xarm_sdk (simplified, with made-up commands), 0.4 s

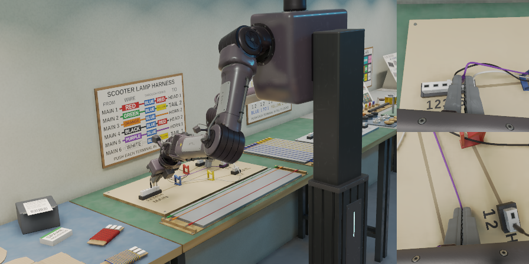R 556 -44 812, 1 26 -96, 100 -4 0, 1. L 474 286 855, 71 -3 -71, -4 -100 0, 4. Base. Camera -939 1242 1442, 75 -62 -24, -65 -76 -5
right.set_servo_cartesian([556.0, -43.8, 812.1, -179.8, -15.2, 87.9])
right.set_gripper_position(5)
left.set_servo_cartesian([474.0, 286.3, 854.7, 179.8, -45.0, -2.2])
left.set_gripper_position(29)
base.move(0.0, 0.0, 0.0)

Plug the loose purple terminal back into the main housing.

right.set_servo_cartesian([556.4, -41.7, 812.2, -179.8, -15.2, 88.0])
right.set_gripper_position(2)
left.set_servo_cartesian([475.5, 286.6, 852.9, 179.8, -45.0, -2.2])
left.set_gripper_position(0)
base.move(-0.2, 0.0, 0.0)
